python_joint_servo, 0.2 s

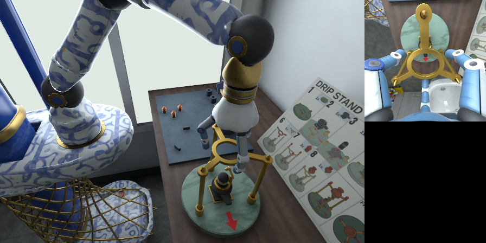R joints 4 34 -47 82 25 74 -21, 478 -288 215, 1 -1 -100, 86 -52 1, 91, tips 0 -54 146, 46 27 147, -45 26 147. Torso joints 497. Base. Camera 311 -585 574, 14 75 -64, 98 -19 -1
arm.servo_j([0.073, 0.596, -0.813, 1.432, 0.443, 1.287, -0.373])
arm.gripper.move(0.091)
arm.move_thumb(0.000, -0.054, 0.146)
arm.move_index(0.046, 0.027, 0.147)
arm.move_middle(-0.045, 0.026, 0.147)
torso.move(0.497)
base.move(0.000, 0.000, 0.000)

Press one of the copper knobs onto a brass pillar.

arm.servo_j([0.073, 0.597, -0.813, 1.431, 0.443, 1.287, -0.374])
arm.gripper.move(0.094)
arm.move_thumb(0.000, -0.055, 0.146)
arm.move_index(0.049, 0.029, 0.147)
arm.move_middle(-0.048, 0.028, 0.147)
